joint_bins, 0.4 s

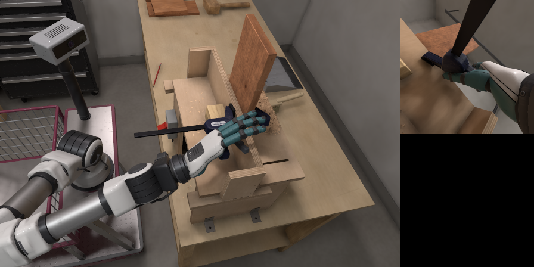R joints -61 -66 -60 124 -9 -12 -65, 711 -366 1344, 95 -10 -31, 32 29 90, 76, tips 81 47 105, 26 138 104, 4 137 115, -15 127 113. Camera 494 -656 1866, 20 55 -81, 97 -22 9

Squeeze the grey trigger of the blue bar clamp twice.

128 128 128 128 128 128 128 68 128 127 129 127 103 145 128 117 136 128 129 127
